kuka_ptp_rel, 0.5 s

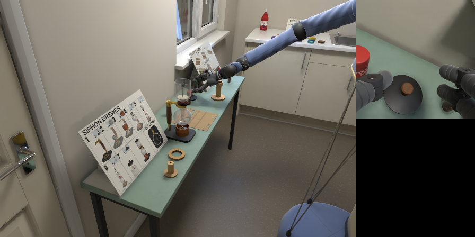R joints 55 46 -87 91 1 -45 154, 977 -275 97, 84 0 -54, 21 -92 32, 63, tips 0 -43 177, 15 42 178, -15 42 178. Torso joints 820. Base. Camera 423 1225 775, 36 -79 -50, -91 -41 0

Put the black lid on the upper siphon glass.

PTP_REL {A1 -0.04, A2 -0.12, A3 0.00, A4 -0.25, A5 0.05, A6 0.13, A7 -0.03}
